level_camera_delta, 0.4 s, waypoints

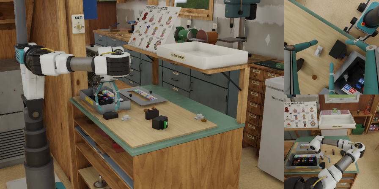R -173 612 1727, 10 98 -18, -48 20 85, 104, tips 0 -59 200, 51 29 199, -50 29 200. Base. Camera 1558, 0 30 95, 100 1 0

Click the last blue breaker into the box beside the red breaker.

R502540496500500500494t500500500i498499500m500500500 B500500500
